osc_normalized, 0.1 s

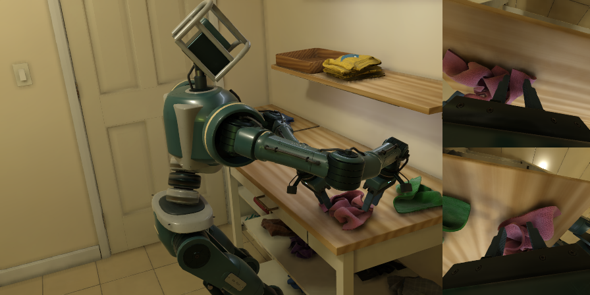R 453 -282 832, -14 32 -94, -93 -37 2, 43. L 360 -168 813, 43 0 -90, 1 100 0, 30. Base. Camera -376 -1358 1524, 30 89 -33, 93 -35 -9

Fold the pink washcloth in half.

[-0.003, 0.005, -0.033, 0.000, -0.010, 0.006, 0.22, 0.002, -0.002, -0.019, 0.000, 0.000, 0.000, 0.46, 0.000, 0.000, 0.000]
